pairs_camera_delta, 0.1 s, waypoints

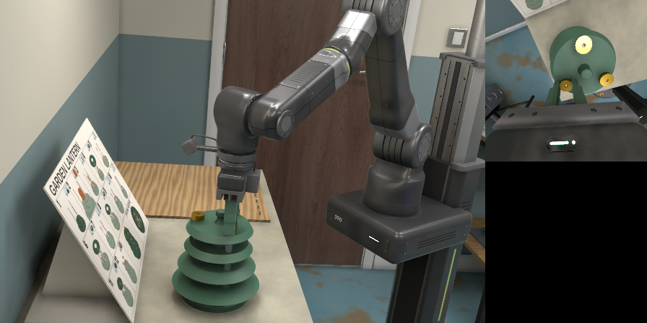R -22 120 1098, -8 94 34, 14 -33 93, 22. Base. Camera 1478, 9 -94 -34

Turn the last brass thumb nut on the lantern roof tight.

position x=-1 y=-1 z=-1 rotation rx=-2.7 ry=+28.1 rz=+10.4 grip=-22 | base forward=+0 left=+0 turn_left=+0.0
